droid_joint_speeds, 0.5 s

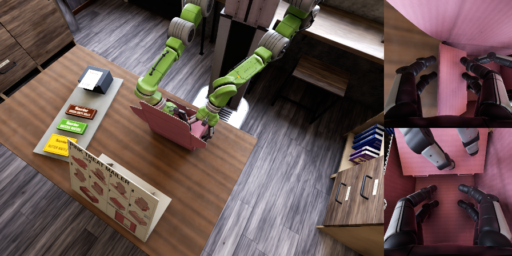R joints 0 -3 65 22 73 -103 29, 538 -39 29, 1 64 -76, 100 -1 0, 39, tips 18 -28 147, 18 28 146, -18 28 146, -18 -28 147. L joints -17 -37 92 38 20 -72 130, 557 50 74, 51 -16 -84, -1 -98 18, 46, tips 18 31 147, 18 -31 147, -18 -31 147, -18 39 146. Torso joints 695. Base. Camera 912 187 880, -42 -19 -89, -47 88 3

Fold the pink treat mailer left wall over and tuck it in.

[0.00, 0.00, 0.00, 0.00, 0.00, 0.00, 0.00, 0.68, 0.000, 0.000, 0.000, 0.000, 0.000, 0.000, 0.000, 0.000, 0.000, 0.000, 0.000, 0.000, -0.10, 0.23, 0.06, -0.27, 0.00, -0.51, 0.23, 0.77, 0.000, -0.017, -0.003, 0.000, 0.023, -0.004, 0.000, 0.022, -0.004, 0.000, -0.023, -0.005, 0.000, 0.000, 0.000, 0.000]
